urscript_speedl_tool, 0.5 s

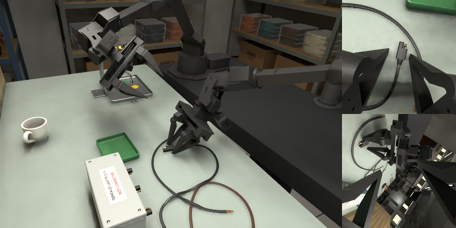R -41 268 587, 83 46 -31, 55 -62 56, 66. L 20 424 538, -50 85 -18, -33 1 94, 38. Camera 1256, 2 52 86, 100 -3 0

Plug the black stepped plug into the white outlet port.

speedl(in_tool([0.000, 0.000, 0.000, 0.00, 0.00, 0.00]), a=5) # right
rq_move(0) # right
speedl(in_tool([-0.003, 0.003, -0.001, 0.00, 0.01, 0.01]), a=5) # left
rq_move(108) # left
